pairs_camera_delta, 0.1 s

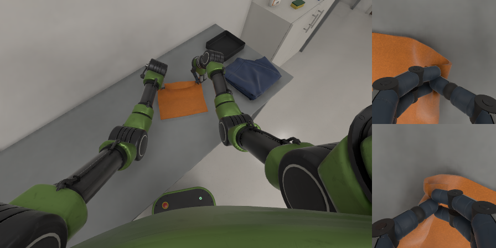R 65 -252 985, -2 35 94, 65 71 -25, 0, tips 0 -4 141, 12 6 144, -12 6 145. L -142 -215 966, -1 35 94, -24 -91 33, 0, tips 0 3 140, 12 -1 142, -12 -7 145. Base. Camera 883, 0 -44 -90

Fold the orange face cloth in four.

R: position x=+4 y=+14 z=-11 rotation rx=+1.9 ry=+0.0 rz=+0.0 thumb thumb_x=+0 thumb_y=+17 thumb_z=-10 index index_x=+0 index_y=-16 index_z=-8 middle middle_x=+0 middle_y=-17 middle_z=-8 | L: position x=+4 y=+15 z=-12 rotation rx=+1.9 ry=-0.5 rz=+0.2 thumb thumb_x=+0 thumb_y=-15 thumb_z=-9 index index_x=+0 index_y=+11 index_z=-6 middle middle_x=+0 middle_y=+17 middle_z=-8 | base forward=+0 left=+0 turn_left=+0.0
